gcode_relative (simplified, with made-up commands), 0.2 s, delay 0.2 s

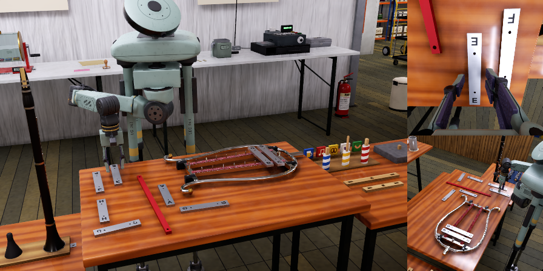R 473 -177 47, 0 0 -100, 22 -98 0, 43. Base. Camera 1964 75 719, -93 6 -35, 8 100 -2

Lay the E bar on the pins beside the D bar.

G91 G1 X-0.1 Y0.2 Z-6.6 A0.0 B0.0 C0.0 S44.6
